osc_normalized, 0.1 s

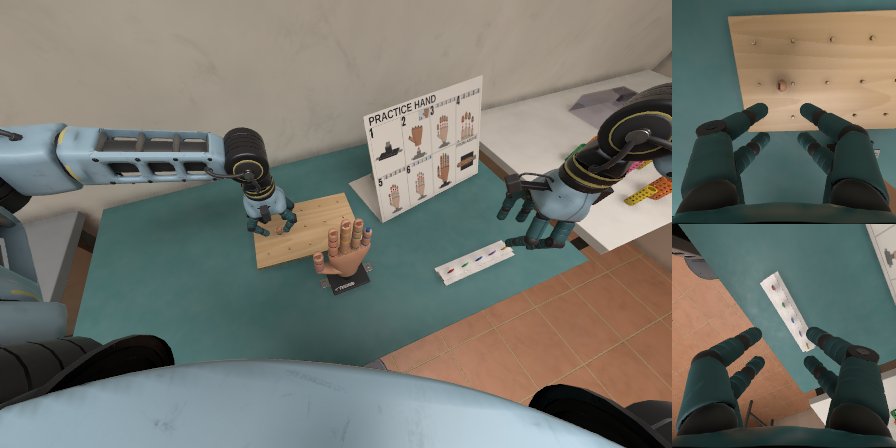R 390 -318 201, 0 0 -100, 100 -4 0, 45, tips 19 -31 131, 19 31 131, -19 31 131, -19 -31 131. L 415 189 103, 6 3 -100, 34 -94 0, 32, tips 19 24 131, 19 -24 131, -19 -24 131, -19 24 131. Base. Camera 123 7 566, 55 6 -83, 10 -99 0

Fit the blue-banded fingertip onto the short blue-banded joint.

[0.000, 0.000, 0.000, 0.000, 0.000, 0.000, 0.19, 0.000, 0.000, 0.000, 0.000, 0.000, 0.000, 0.000, 0.000, 0.000, 0.000, 0.000, 0.000, 0.001, 0.010, -0.060, -0.005, 0.002, -0.023, 0.42, 0.000, 0.000, 0.000, 0.000, 0.000, 0.000, 0.000, 0.000, 0.000, 0.000, 0.000, 0.000, 0.000, 0.000, 0.000]
